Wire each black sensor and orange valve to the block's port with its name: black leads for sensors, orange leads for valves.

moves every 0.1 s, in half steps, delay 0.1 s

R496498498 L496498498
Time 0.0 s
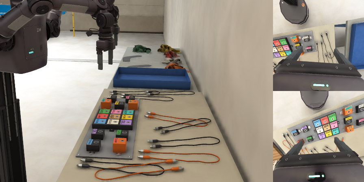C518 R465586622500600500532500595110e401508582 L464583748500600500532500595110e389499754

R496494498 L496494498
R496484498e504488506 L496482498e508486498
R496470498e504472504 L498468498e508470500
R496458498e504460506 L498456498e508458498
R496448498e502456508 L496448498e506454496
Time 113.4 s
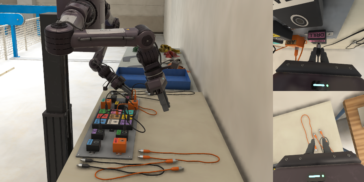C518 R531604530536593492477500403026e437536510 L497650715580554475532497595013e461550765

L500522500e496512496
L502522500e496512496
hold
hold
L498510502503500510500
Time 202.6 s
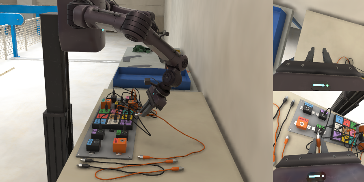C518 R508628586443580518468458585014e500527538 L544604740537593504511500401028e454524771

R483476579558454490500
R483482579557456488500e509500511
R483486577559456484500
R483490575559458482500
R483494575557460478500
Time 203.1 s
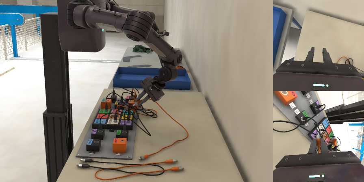C518 R504624608441573535434432531014e501528539 L544604740537593504511500401028e454524771

R483498575557460476500
R485500577559460474500
R485506575558462472500e511520519
R485510577556464470500e514520525
R483514579556466468500e512528527
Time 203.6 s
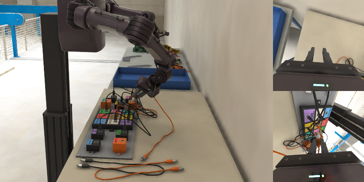C518 R500625630442564550419451468014e503533544 L544604740537593504511500401028e454524771

R483522581558468464500e512536531
R481534583556470464500
R481552581544476469500
R484564573533482476500
R489564549517492487500
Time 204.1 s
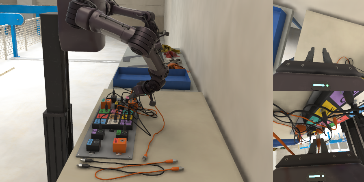C518 R496636653444554562425497434014e506546557 L544604740537593504511500401028e454524771

R493556522506498496500
R496540504
R498524498
R498514496
R498510496
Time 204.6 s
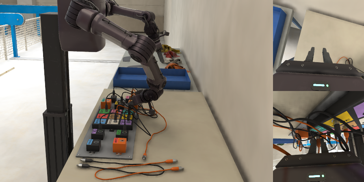C518 R495646656444554563425500434014e506553563 L544604740537593504511500401028e454524771

R498506498
hold
hold
hold
R498504498502500498500
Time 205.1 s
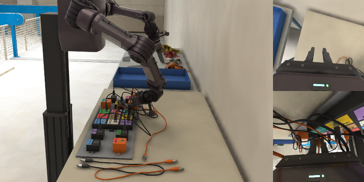C518 R495647656444554563425500434014e506553563 L544604740537593504511500401028e454524771

R500510496504500498500
R498510496
R498508498502500502500
R498508498504500504500
R500508498506500504500
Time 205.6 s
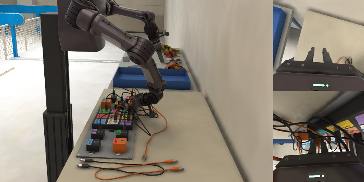C518 R495650656443551565425501434014e505556564 L544604740537593504511500401028e454524771

R498506498
R498506498
hold
hold
R496508500
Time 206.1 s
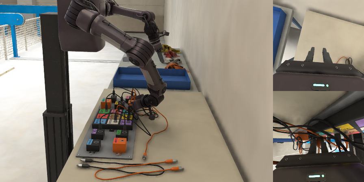C518 R495650655443549566425501434014e504556565 L544604740537593504511500401028e454524771

R496512500
R496516502
R496520502
R494522502
R494522502
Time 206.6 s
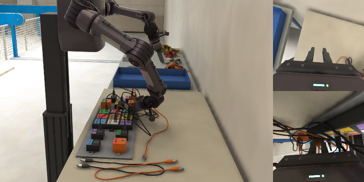C518 R495652655442549566425501433014e504558566 L544604740537593504511500401028e454524771

R494524502498502498500
R494522502
R496510502494502492500
R496500500489502491500
R498498500
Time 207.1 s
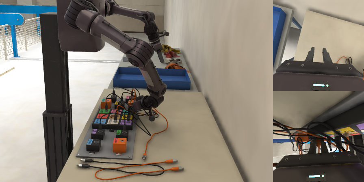C518 R495652656444552564425501434014e505557565 L544604740537593504511500401028e454524771

hold
hold
hold
hold
hold
R498496500500500498514
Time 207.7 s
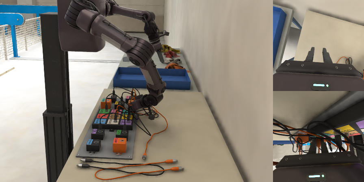C518 R495652656444553564425501434014e505556565 L544604740537593504511500401028e454524771

hold
hold
hold
hold
hold
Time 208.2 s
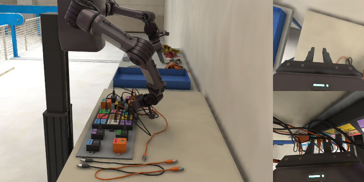C518 R495651656445553564425501434028e505556565 L544604740537593504511500401028e454524771

R498502496
hold
hold
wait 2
R513480479
R530456460
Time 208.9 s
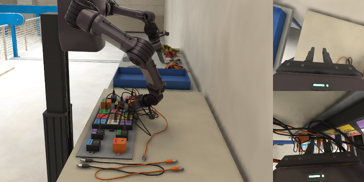C518 R498649653445554564425501434028e505555563 L544604740537593504511500401028e454524771

R535432446e509442453
R528416438502500500504e504432442
R523420422498500502500
R520434405492500502500
R517452393472500504500
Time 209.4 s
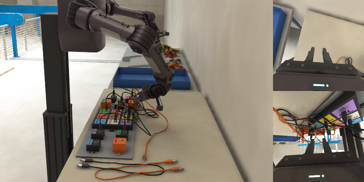C518 R505630632445557561424497435031e504537547 L544604740537593504511500401028e454524771

R517466387452500505500
R514480395438502504500
R512490403430504502500e517450519
R511498411428508498500e514470525
R509502415428510494500e520478529
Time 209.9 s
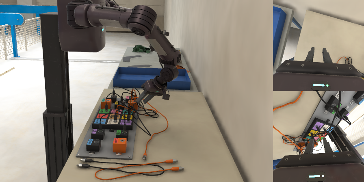C518 R509626605446582522421461453032e505521545 L544604740537593504511500401028e454524771

R507506417427510488500e522482537
R505510422429512484500e523484547
R505514426433512480500e525486551
R505516426432512474500e526490557
R508520427434514470500e524506563
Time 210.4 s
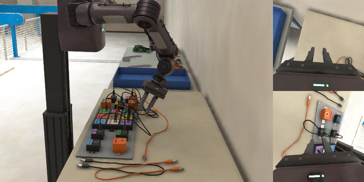C518 R511629586460588476411456488032e510517556 L544604740537593504511500401028e454524771

R508526427438514466500e522522559
R505532426442512462500e518534561
R505544424443510457500
R505562426453506461500
R504574432466504468500
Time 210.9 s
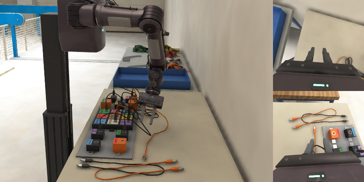C518 R514642564486572432401494514032e515528572 L544604740537593504511500401028e454524771

R501576452481502483500
R498566474494500494500
R497538490
hold
R498500500
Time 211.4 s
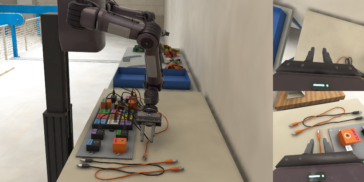C518 R514653559489569428401500515032e513541576 L544604740537593504511500401028e454524771

hold
R498502494
R494508470e495508476
R489518449502502500500e489512459
R489530447e486524461
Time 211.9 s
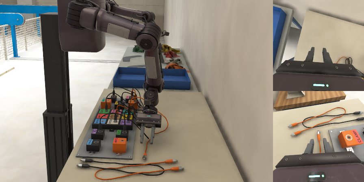C518 R514655554489569429401500515032e512542571 L544604740537593504511500401028e454524771

R491538454e484530475
R494536474e485534485
R495530490e485534491
R496518496
hold
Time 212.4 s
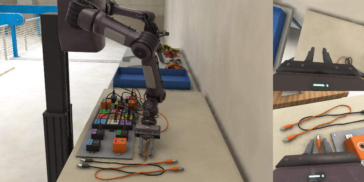C518 R512664548488569429401500516032e508550566 L544604740537593504511500401028e454524771

hold
R498498498500500500468
hold
hold
hold
hold
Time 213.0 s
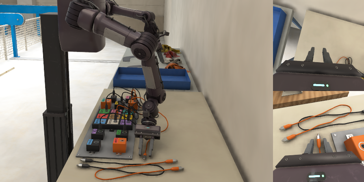C518 R513664548489569429401500516027e508550566 L544604740537593504511500401028e454524771

hold
hold
hold
hold
hold
R496474500
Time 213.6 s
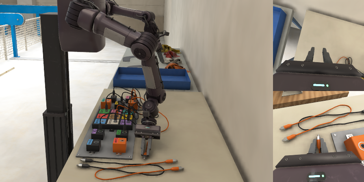C518 R512663548488569429401500516013e508550567 L544604740537593504511500401028e454524771

R496444502
R493418512
R488404527502500500500
R483402545504500504500e518420505
R476408560504498508500e524412539
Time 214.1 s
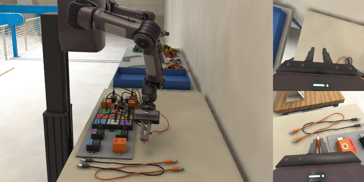C518 R510642554489571431401499515013e512533561 L544604740537593504511500401028e454524771

R471418576511496515500e523406553
R465428588517494521500e514404561
R462438595522492525500e505416550
R460448599528490528500e497442524
R458458605534486532500e496462504
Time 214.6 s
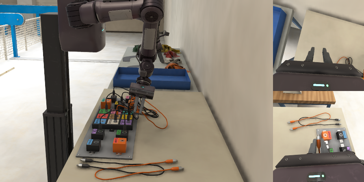C518 R502623579479579442403478506013e514510573 L544604741537593504511500401028e454524771

R459466609536484532500e498478498
R457472613540484530500e498490498
R457478617544484529500e498496500
R455482619546482529500
R455486617548480525500
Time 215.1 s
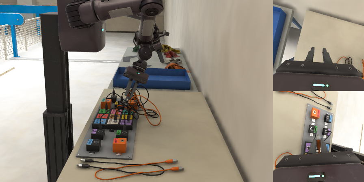C518 R489615613461588473415454473013e514508573 L544604740537593504511500401028e454524771

R455492617550480523500e506536496
R455498619551480521500e506542504
R457504619553480517500
R457508617553480513500
R457512617553482511500
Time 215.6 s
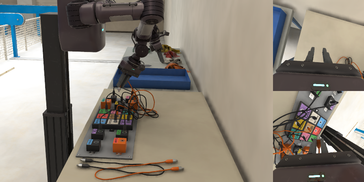C518 R479615643450586502430461440013e515518575 L544604740537593504511500401028e454524771

R455518617553482507500
R457526613550484505500
R459532611548486501500e496562538
R461542607544488499500e493560551
R462552601538492498500
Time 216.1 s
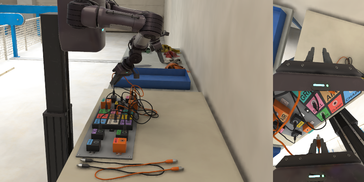C518 R468623674443576531442490419013e515535585 L544604740537593504511500401028e454524771

R467564584526496498500
R474570564514498499500
R484566539
R491554519502500498500
R496538504
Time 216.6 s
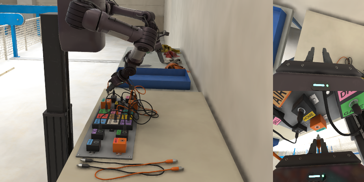C518 R462641690443572539445501417013e510549597 L544604740537593504511500401028e454524771

R498524498
R500516496e492518500
R498510498e490522499
R498506498e494510500
hold
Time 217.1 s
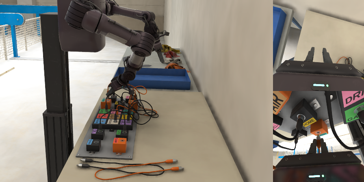C518 R462644690443572539444502417013e508554598 L544604740537593504511500401028e454524771

hold
hold
R498504496
R498508496500500498500
R498510498502500500500
R498510498502500502500
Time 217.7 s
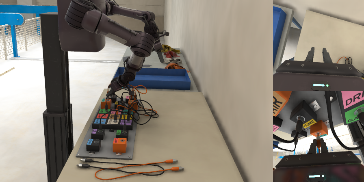C518 R462646689443572540445502417013e507554598 L544604740537593504511500401028e454524771

R498512498502500504500
R498514498504500504500
R498518498
R496520498
R496524500
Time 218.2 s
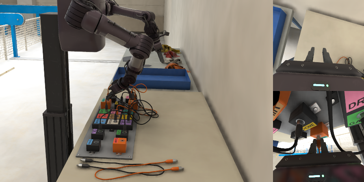C518 R462648689441569541445502417013e506557598 L544604740537593504511500401028e454524771

R496526500
Re490518505
hold
R498510498496502492500e496510496
R500500496493502490500
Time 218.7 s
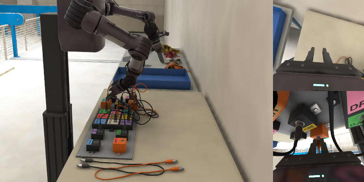C518 R462649690441570541445502416014e505558598 L544604740537593504511500401028e454524771

R500498496496502492500
hold
hold
hold
hold
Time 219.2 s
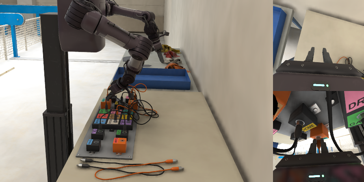C518 R462649690443572540445502417014e505558598 L544604740537593504511500401028e454524771

hold
R500498498500500500515
hold
hold
hold
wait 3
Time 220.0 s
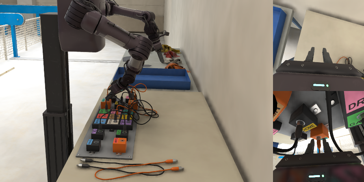C518 R463649690443572540444502417029e505558597 L544604740537593504511500401028e454524771

hold
hold
hold
R513474487
R528446472
R531428456
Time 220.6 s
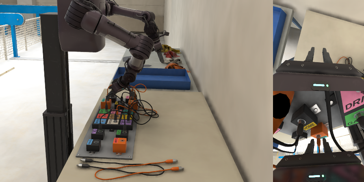C518 R466643687444572540444502417029e508554593 L544604740537593504511500401028e454524771

R524420438500500500503
R515430417
R506446397498500502500
R499462388492506506500e498458400
R499472384487514509500
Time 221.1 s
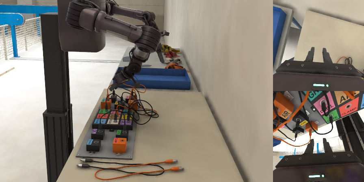C518 R470627663444573539442499418032e512542568 L544604740537593504511500401028e454524771

R497480382477524515500
R495486380467532522500
R495492380460538527500
R495494382456542527500e461474426
R493498388452544527500e460474434
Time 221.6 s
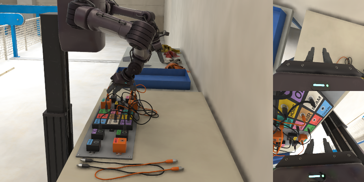C518 R470623628441573534423460451032e502535542 L544604740537593504511500401028e454524771

R493500394452544527500e460480444
R494504398452544527500e461486452
R494504402451544525500e463484458
R494506404449544523500
R494508404449544521500
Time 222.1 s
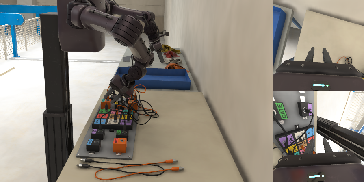C518 R468624604437572527426433505032e490530528 L544604740537593504511500401028e454525771

R494510408449542521500
R492512408449542519500
R494514410449544517500
R494516410449544517500e479490485
R492518410449542517500e481492489
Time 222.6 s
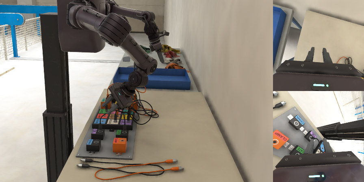C518 R467627579433572520454439564032e480528520 L544604740537593504511500401028e454524771

R494520410447542515500
R492526408447542515500
R492530408447542513500
R492536404447542511500
R494546402449540511500
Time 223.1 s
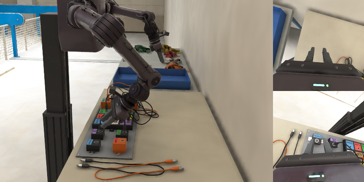C518 R466636551429570512499482598032e475530518 L544604740537593504511500401028e454524771

R492560408460532508500e519524513
R493568420472520504500
R497568446486508501500
R498560472
R497534490500500498500
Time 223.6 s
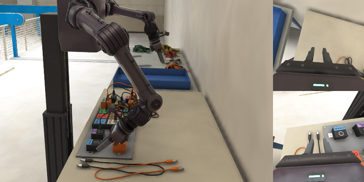C518 R465653535428569509512500599032e480539522 L544604740537593504511500401028e454524771

R498510498
hold
hold
hold
hold
hold
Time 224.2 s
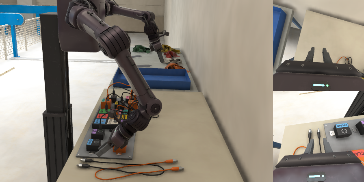C518 R465654535429569509512500599032e480539523 L544604740537593504511500401028e454524771

R498498502
hold
hold
R498500500
hold
R484504503
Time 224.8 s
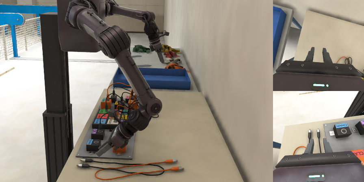C518 R465653535429569509512500599032e480539523 L544604740537593504511500401028e454524771

R456512507498498500500e477512489
R442522506498496500500
R444532505e478526495
R460536504e486530503
R480536501e499528510
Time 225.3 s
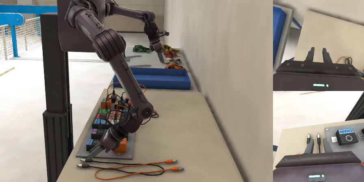C518 R454659537428569507510501599032e475545521 L544604740537593504511500401028e454524771

R494526500
R498512502
hold
hold
R496498498500500500468
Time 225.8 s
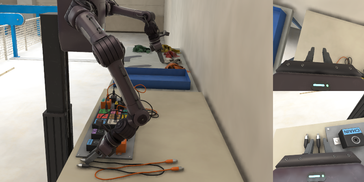C518 R453664537428569507510501599032e475547522 L544604740537593504511500401028e454524771

hold
hold
hold
hold
hold
